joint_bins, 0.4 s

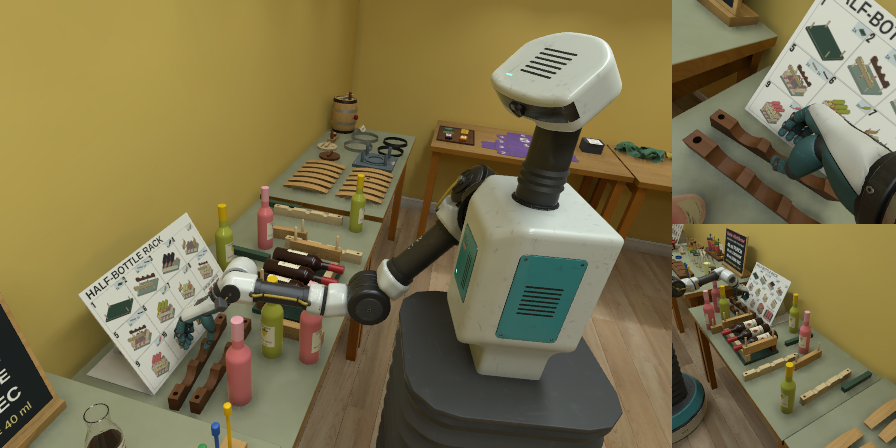R joints 31 -2 64 8 -58 1, 619 -175 82, 0 18 -98, 100 2 0, 34, tips 15 23 124, 21 71 125, 4 71 125, -13 71 122, -28 73 109. Torso joints 441. Base. Camera 276 620 902, 2 -88 -48, -100 -7 7

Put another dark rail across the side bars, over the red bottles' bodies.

132 128 98 129 153 124 89 128 128 128 128 128 128 128 128 128 128 128 128 128 128 128 128 128 128 128
